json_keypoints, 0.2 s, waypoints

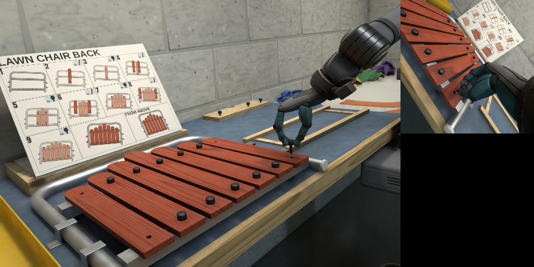R 188 509 76, 10 3 -99, 96 28 10, 8, tips 13 30 104, 20 50 105, 5 51 105. Base. Camera -163 1063 289, 72 -64 -27, -68 -73 -10
{"arm": {"points": [175.9, 505.0, 195.8, 174.2, 504.6, 75.1, 200.8, 512.4, 77.9], "thumb": [12.8, 29.8, 104.1], "index": [20.3, 49.9, 105.0], "middle": [5.3, 50.5, 104.7]}, "base": [0.0, 0.0, 0.000]}

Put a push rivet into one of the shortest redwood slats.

{"arm": {"points": [175.5, 505.1, 188.1, 177.5, 505.8, 67.7, 196.6, 511.4, 69.7], "thumb": [13.9, 38.9, 101.2], "index": [18.7, 45.5, 103.3], "middle": [5.1, 45.9, 102.8]}, "base": [0.0, -0.2, 0.000]}
